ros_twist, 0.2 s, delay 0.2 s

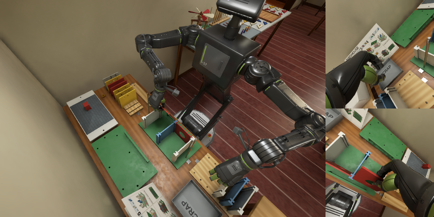R 445 -28 242, -40 4 -91, 91 2 -40, 1, tips 15 38 124, 24 54 125, 7 54 125, -10 42 56, -22 42 51. L 502 400 289, 0 -1 -100, -97 25 0, 20, tips 15 -29 125, 23 -65 125, 6 -64 125, -10 -40 66, -22 -39 60. Base. Camera 779 336 939, -39 -42 -82, -76 64 4

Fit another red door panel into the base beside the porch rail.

right_twist: {linear: {x: 0.002, y: -0.021, z: -0.007}, angular: {x: -0.01, y: 0.01, z: 0.02}}
right_gripper: {position: 0.001}
right_thumb: {thumb_x: 0.000, thumb_y: 0.000, thumb_z: 0.000}
right_index: {index_x: 0.000, index_y: 0.000, index_z: 0.000}
right_middle: {middle_x: 0.000, middle_y: 0.000, middle_z: 0.000}
right_ring: {ring_x: 0.000, ring_y: 0.000, ring_z: 0.000}
right_little: {little_x: 0.000, little_y: 0.000, little_z: 0.000}
left_twist: {linear: {x: 0.000, y: 0.000, z: 0.000}, angular: {x: 0.00, y: 0.00, z: 0.00}}
left_gripper: {position: 0.021}
left_thumb: {thumb_x: 0.000, thumb_y: 0.000, thumb_z: 0.000}
left_index: {index_x: 0.000, index_y: 0.000, index_z: 0.000}
left_middle: {middle_x: 0.000, middle_y: 0.000, middle_z: 0.000}
left_ring: {ring_x: 0.000, ring_y: 0.000, ring_z: 0.000}
left_little: {little_x: 0.000, little_y: 0.000, little_z: 0.000}
cmd_vel: {linear: {x: 0.000, y: 0.000}, angular: {z: 0.00}}
